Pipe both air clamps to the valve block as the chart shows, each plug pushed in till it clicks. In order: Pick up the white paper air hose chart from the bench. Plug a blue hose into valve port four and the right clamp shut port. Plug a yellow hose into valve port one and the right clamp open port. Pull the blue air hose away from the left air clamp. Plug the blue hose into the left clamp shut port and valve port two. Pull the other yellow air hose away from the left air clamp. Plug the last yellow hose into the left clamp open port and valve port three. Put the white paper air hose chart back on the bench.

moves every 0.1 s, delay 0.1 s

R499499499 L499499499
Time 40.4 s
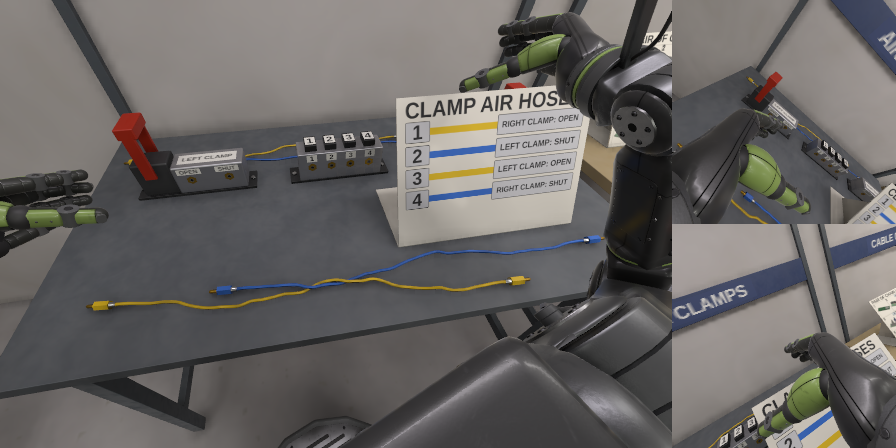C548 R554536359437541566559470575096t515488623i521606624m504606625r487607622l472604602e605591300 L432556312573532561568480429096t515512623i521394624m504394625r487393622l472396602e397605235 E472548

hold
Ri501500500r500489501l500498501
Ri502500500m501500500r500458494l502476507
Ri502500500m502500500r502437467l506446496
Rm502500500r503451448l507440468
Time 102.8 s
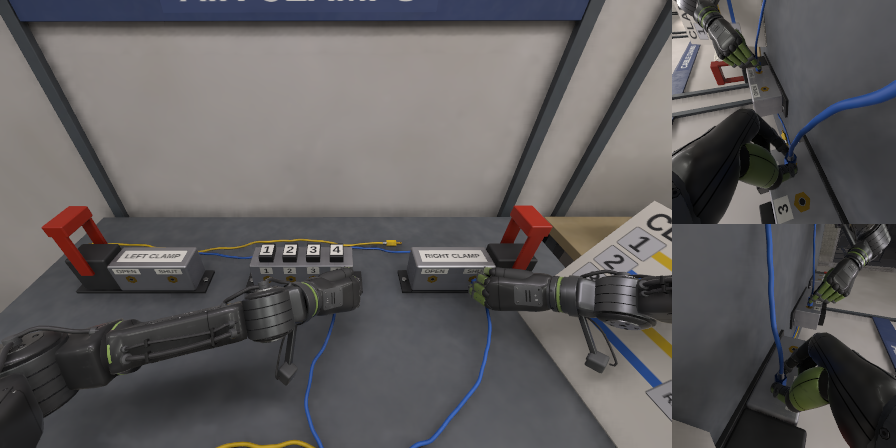C537 R577620353491559580401500489001t518537624i515561626m507545562r490543556l478542551e620531274 L503619352498559581400500497004t515469625i516444626m507455563r490457556l478458551e407590294 E500537

R500498503501500500500 Lt504464484i507533483
Li507533482
R500498504t501531484i507465482 Lt505461481i508536479
Rt501533482i508463480 L498499505t505459479i508538477
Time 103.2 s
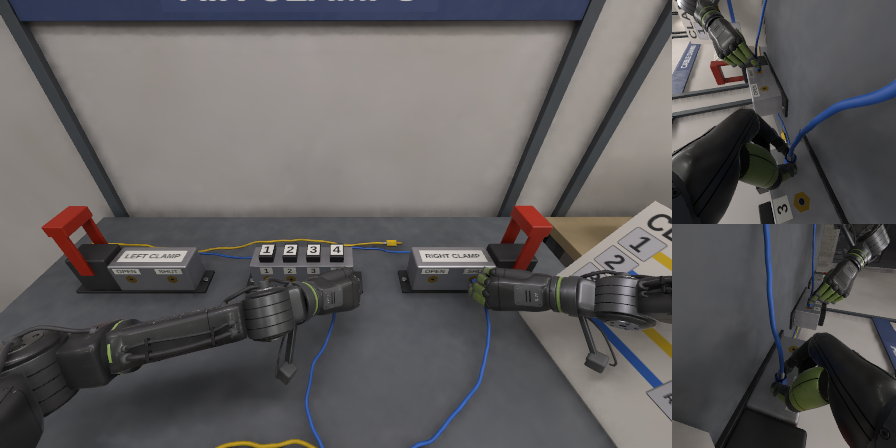C537 R577620353491559580401499489001t518537624i515561626m507545562r490543556l478542551e620531274 L503619352498559581400500497003t515468625i516444626m507455563r490457556l478458551e407590294 E500537

R499499505t501534482i508462479 L498499506
R500499507 L498499507
R500499509 L497500509
R500498511 L496500511
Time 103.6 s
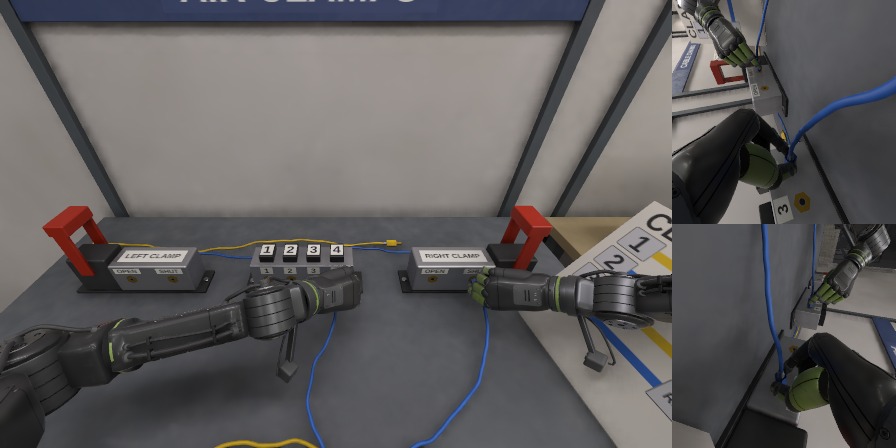C537 R577620353491559580401499489000t518538623i515561626m507545562r490543556l478542551e620531275 L504619353498559580400500497003t515468625i516444626m507455563r490457556l478458551e408590295 E500537

R500498512 L496500513
R501498514 L495500515
R501498516 L494501517
R501498517 L494501518i508539476
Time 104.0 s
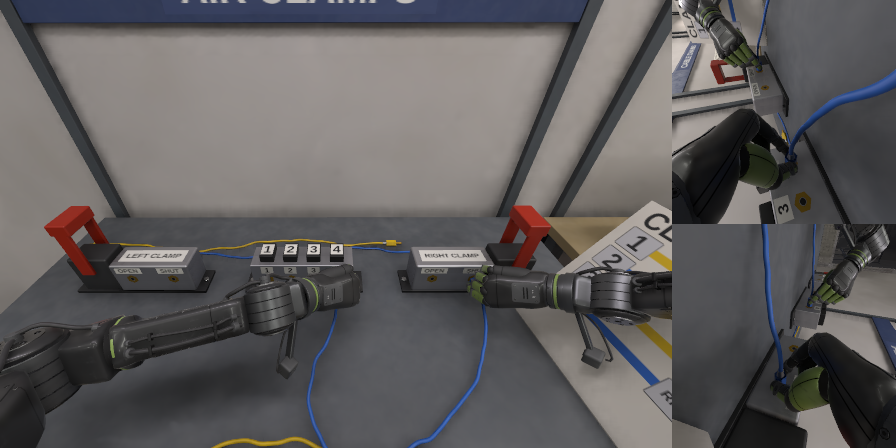C537 R577620355490559580401499488000t520538623i516561626m507545562r490543556l478542551e619531278 L504619355498560580400501497003t516468625i517444626m507455563r490457556l478458551e408590296 E500537

R501499516 L494501517
hold
hold
hold
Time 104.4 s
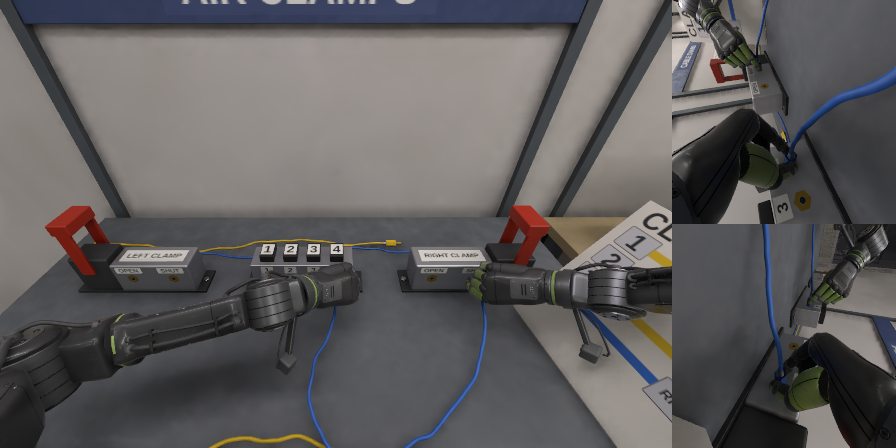C537 R577620357490559580401499488000t521538623i516561626m507545562r490543556l478542551e618531280 L503619356499560580400501498003t516467625i517444626m507455563r490457556l478458551e408589297 E500537

R500499507t499517493i504479492e500498499 L496500509t501478493i503522491
R500499502t499500500i500499500 L498500503t499500500i500501500
R500499502t500498500i499502500 L498500502t500502500i499498500
Rt499496500i499504500 Lt500504499i499496499
R499499500t497491500i499507499m500500502r500499502l500499501 Lt500509499i499490498m500500502r500501502l500501501
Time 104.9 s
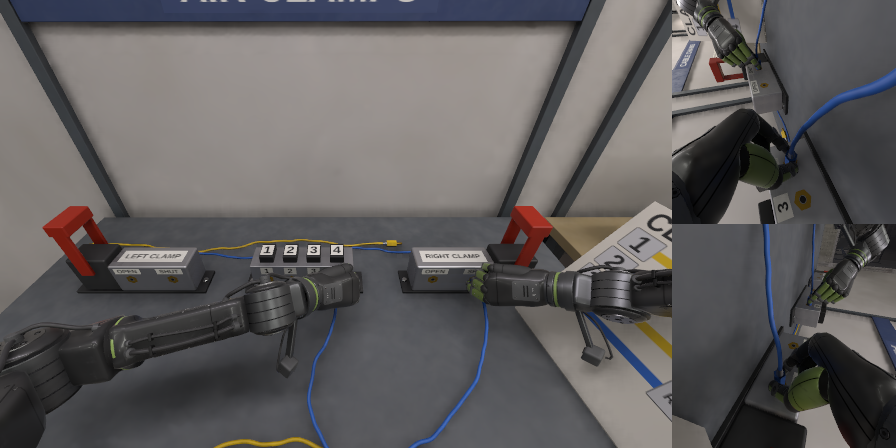C537 R577619355491559580401500489003t522536623i516563626m507545562r490543556l478542551e619531276 L503619354497559581400500497006t516469625i517441627m507455563r490457556l478458551e408590295 E500537

R499498499t495490501i499507499m500499507r500500504l501497503 L499496498t499508500i498489498m500500504r500503503l500500503
R499494498t494491501i499506499m500498508r500499504l501497504 L500484495t499503500i498492499m500501504r500501505l500501503
R499489497t493492501i499500500m500499507r500497504l501499506 L499471492t499499500i499498500m500500506r500501503l501502506
R499487498t493493501i500498500m499500505r500498504l500500505 L491466486i500501500m500500506r500500502
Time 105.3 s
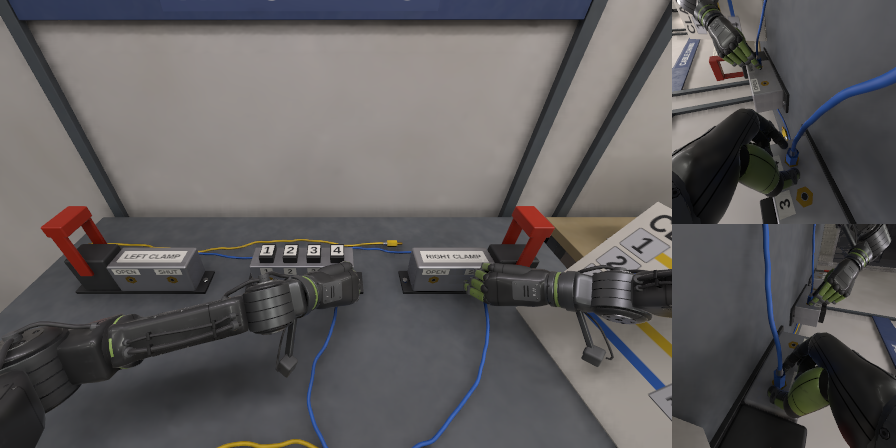C537 R577619355491559580401500489013t520529624i515570625m507543568r490542560l478539553e619530275 L503616354497559581400500496019t516477624i515430625m507455566r490459559l478459554e408589295 E500537

R499487498t493495501m500500502r500498503 L482467478t499502500i500499500m500501505r500500502l500500503
R499487498m500500502r500500502l500500502 L472470472500499500500m500501504r500500502l500500502
R499486497m500501502r500500502 L465475469500498500500r500500502
R498486497 L458480472500495500500r500500502e464482475
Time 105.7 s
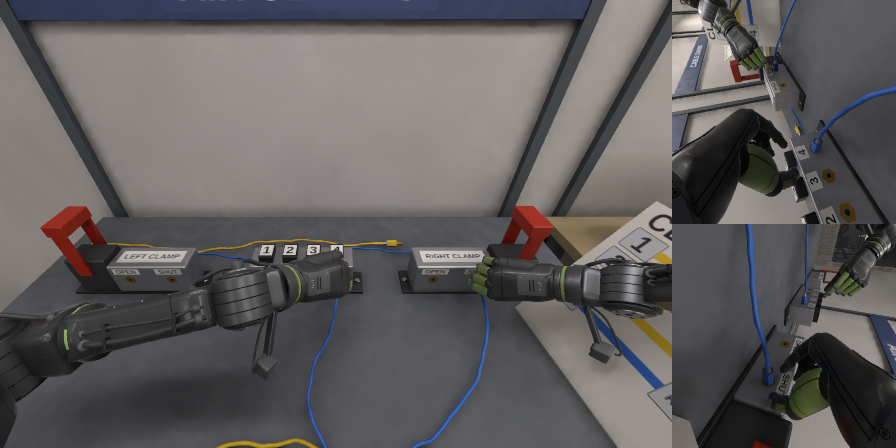C537 R577614354491559580401500489018t515523625i515569625m507543573r490539564l478539558e619527273 L496603346497559581400500496019t515477624i515429625m507457573r490459562l478460558e400582293 E500537

R498486496t497500500r500500502 L453486479499492499500r500500502
R497486495t501502499 L450493492499489499500r500500502
R497485493t503500499i500502500 L447498502499486500500
R496484491 L447500507499485500500r500501501
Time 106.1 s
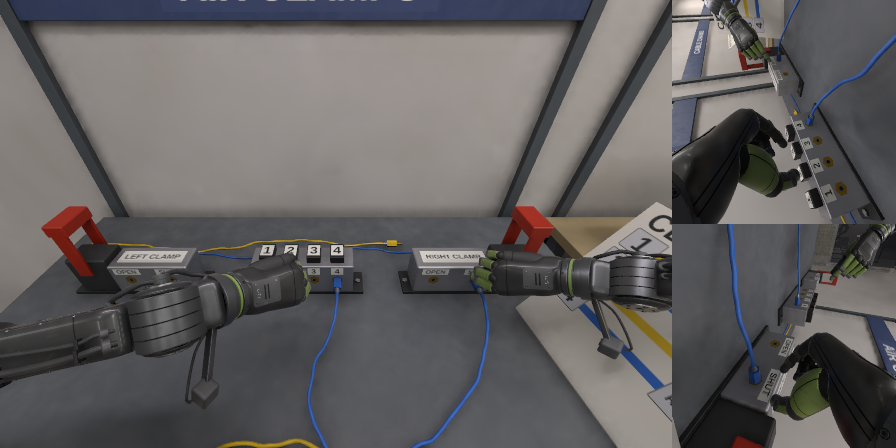C537 R577609353491559580401500489019t511523625i515569625m506544574r490540566l478539559e619523270 L477597337489559580401501485020t515478624i515429625m507457574r490459565l478461559e385575280 E500537

R495484491t502499500 L446500507500484500500
R494484490 L446500504500485500500
R494485489e496487490 L446500501499485499500
R493485490 L446500499499485499500
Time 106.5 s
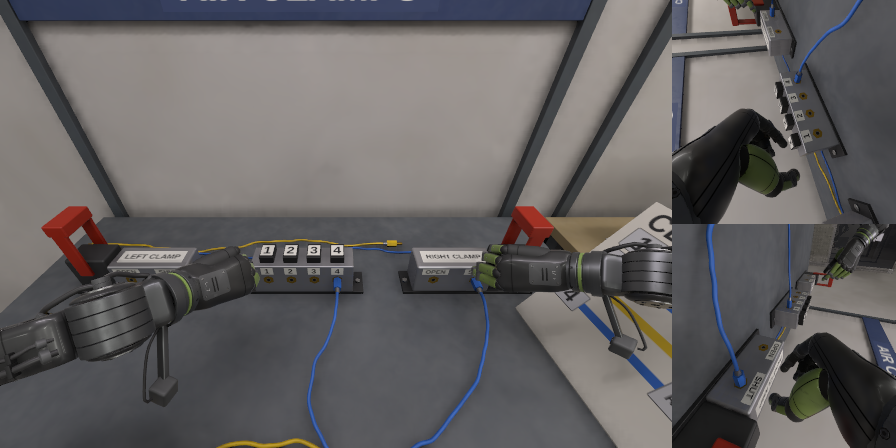C537 R575602349491559580401500489020t514522624i515571625m506544574r490540566l478539559e619518266 L454597340472560575407501464020t515478624i515429625m507457574r490460566l478461559e375570265 E500537

R492485491 L447500496500485500500
R490486491 L447500493500485500500
R489487492 L447500490500485500500
R487488493 L449500487499485500500
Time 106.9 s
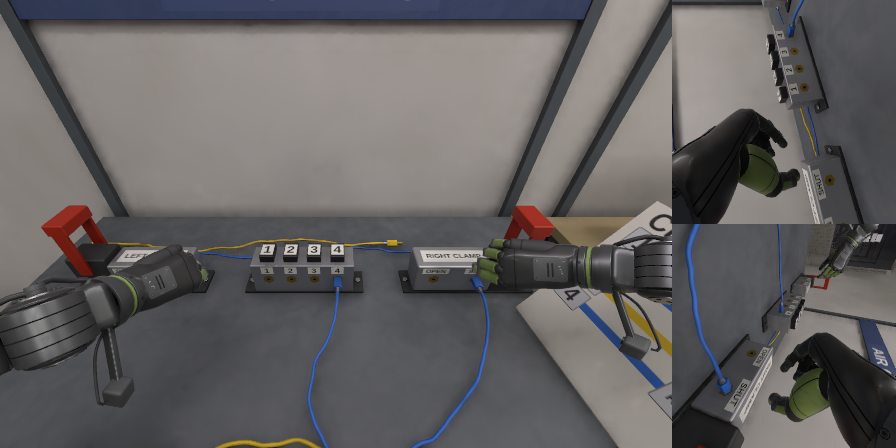C537 R572596345491559580401500489020t515522624i515571625m506544574r490540566l478539559e618512261 L430597339457561566417502444020t515478624i515429625m507457574r490460566l478461559e369562250 E500537

R485489494 L449500486499484500500
R484491495 L450500488499485499500
R484492496 L448500492500485499500
R484493497 L447500495500484500500
